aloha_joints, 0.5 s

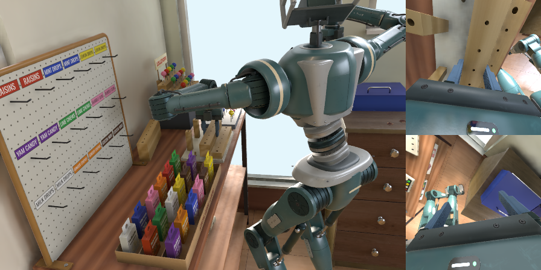R joints 33 104 -10 117 -68 105 -155, 296 -426 300, 0 0 -100, 0 -100 0, 110. L joints 77 49 -90 115 -102 85 20, 403 185 66, 0 0 -100, -72 -69 -1, 44. Torso joints 376. Base. Camera -682 865 686, 77 -46 -44, -54 -84 -9
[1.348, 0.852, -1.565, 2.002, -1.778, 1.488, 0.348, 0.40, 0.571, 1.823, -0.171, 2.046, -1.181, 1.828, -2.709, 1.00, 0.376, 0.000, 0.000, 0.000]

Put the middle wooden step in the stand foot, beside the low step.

[1.337, 0.849, -1.571, 1.995, -1.792, 1.478, 0.349, 0.32, 0.571, 1.823, -0.171, 2.046, -1.181, 1.828, -2.709, 1.00, 0.376, 0.000, 0.000, 0.000]
